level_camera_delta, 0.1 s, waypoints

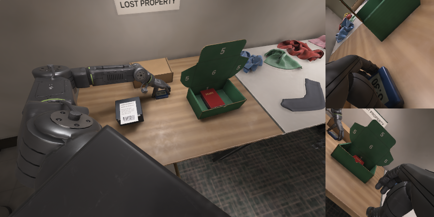R 462 365 89, -10 93 36, -25 -37 89, 34, tips 12 16 104, 18 63 105, 3 62 105, -11 63 102, -23 64 92. L -11 537 467, 3 100 1, -96 3 -27, 81, tips 13 11 103, 17 -87 105, 3 -88 105, -10 -86 102, -24 -86 86. Base. Head 35 55. Camera 549, 0 82 57, 100 0 0

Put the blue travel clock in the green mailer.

R500500500500500500501t500500500i500500500m500499500r500499500l500500500 L500500500500500500496t500496501i500507500m500506500r500505500l500501501 B500500500 E496500
